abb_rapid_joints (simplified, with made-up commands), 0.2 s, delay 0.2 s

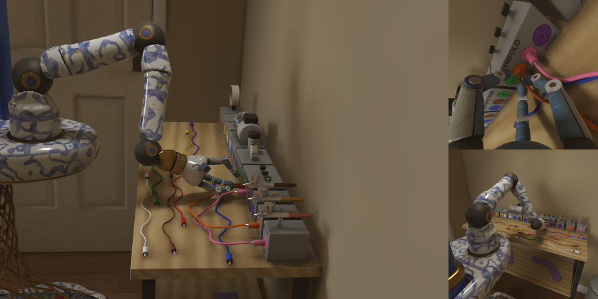R joints -8 65 -37 120 -25 -78 -146, 611 -138 41, 91 9 -40, -40 -1 -92, 16, tips 0 -32 147, 7 4 145, -8 3 146. Torso joints 532. Base. Camera 405 -1501 660, 12 93 -35, 99 -11 6
MoveAbsJ [-7.5,65.5,-36.8,119.8,-25.2,-78.5,-146.2], v10, fine, tool0;
g_MoveTo 16.2;
Set_thumb [0.0,-32.1,147.1];
Set_index [6.9,3.7,145.0];
Set_middle [-7.7,3.1,146.1];
Set_torso [531.8];
Set_base [0.0,0.0,0.0];

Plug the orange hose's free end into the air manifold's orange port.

MoveAbsJ [-7.6,66.2,-36.2,116.2,-24.3,-76.3,-145.3], v80, fine, tool0;
g_MoveTo 3.9;
Set_index [2.8,-1.2,143.6];
Set_middle [5.9,-1.8,140.5];
